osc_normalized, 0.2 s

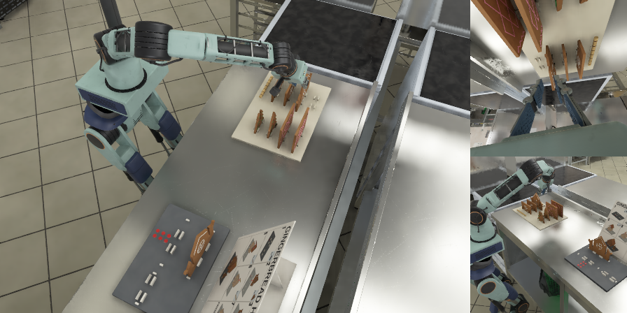R 607 228 170, 14 58 -80, -99 4 -14, 28. Base. Camera 804 -742 1092, -24 52 -82, 91 42 0

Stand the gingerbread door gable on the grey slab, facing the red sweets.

[0.014, 0.202, -0.026, 0.021, 0.141, 0.044, 0.60, 0.000, 0.000, 0.000]
